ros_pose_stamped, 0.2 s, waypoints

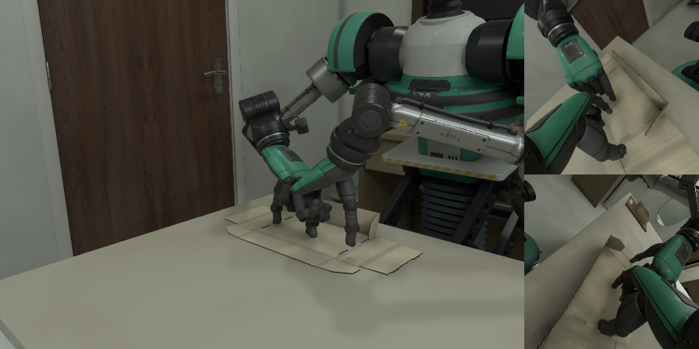R 465 -52 16, 18 0 -98, 0 100 0, 42, tips 13 8 124, 14 86 125, 6 44 68, -10 41 60, -21 40 55. L 487 51 28, 0 11 -99, 1 99 11, 41, tips 15 -8 125, 15 -86 126, 6 -43 74, -10 -40 66, -21 -39 59. Base. Camera 1052 521 319, -65 -72 -25, -74 67 -3
right_pose: {position: {x: 0.4649, y: -0.0518, z: 0.0156}, orientation: {x: 0.000, y: 0.996, z: 0.001, w: 0.092}}
right_gripper: {position: 0.0425}
right_thumb: {thumb_x: 0.0126, thumb_y: 0.0076, thumb_z: 0.1240}
right_index: {index_x: 0.0140, index_y: 0.0858, index_z: 0.1247}
right_middle: {middle_x: 0.0064, middle_y: 0.0443, middle_z: 0.0678}
right_ring: {ring_x: -0.0103, ring_y: 0.0410, ring_z: 0.0604}
right_little: {little_x: -0.0214, little_y: 0.0401, little_z: 0.0546}
left_pose: {position: {x: 0.4874, y: 0.0511, z: 0.0282}, orientation: {x: 0.007, y: 0.998, z: 0.056, w: 0.002}}
left_gripper: {position: 0.0414}
left_thumb: {thumb_x: 0.0146, thumb_y: -0.0080, thumb_z: 0.1246}
left_index: {index_x: 0.0152, index_y: -0.0855, index_z: 0.1255}
left_middle: {middle_x: 0.0064, middle_y: -0.0433, middle_z: 0.0738}
left_ring: {ring_x: -0.0098, ring_y: -0.0404, ring_z: 0.0662}
left_little: {little_x: -0.0209, little_y: -0.0391, little_z: 0.0592}
base: {forward: 0.0000, left: 0.0000, turn_left: 0.000}

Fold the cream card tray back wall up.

right_pose: {position: {x: 0.4671, y: -0.0550, z: -0.0046}, orientation: {x: 0.000, y: 0.997, z: -0.004, w: 0.083}}
right_gripper: {position: 0.0275}
right_thumb: {thumb_x: 0.0147, thumb_y: 0.0116, thumb_z: 0.1249}
right_index: {index_x: 0.0151, index_y: 0.0819, index_z: 0.1255}
right_middle: {middle_x: 0.0064, middle_y: 0.0433, middle_z: 0.0696}
right_ring: {ring_x: -0.0103, ring_y: 0.0410, ring_z: 0.0612}
right_little: {little_x: -0.0214, little_y: 0.0401, little_z: 0.0555}
left_pose: {position: {x: 0.4901, y: 0.0508, z: 0.0262}, orientation: {x: 0.008, y: 0.998, z: 0.056, w: 0.000}}
left_thumb: {thumb_x: 0.0144, thumb_y: -0.0072, thumb_z: 0.1246}
left_index: {index_x: 0.0155, index_y: -0.0855, index_z: 0.1256}
left_middle: {middle_x: 0.0064, middle_y: -0.0433, middle_z: 0.0732}
left_ring: {ring_x: -0.0099, ring_y: -0.0407, ring_z: 0.0664}
left_little: {little_x: -0.0211, little_y: -0.0391, little_z: 0.0591}
base: {forward: -0.0001, left: 0.0000, turn_left: 0.000}
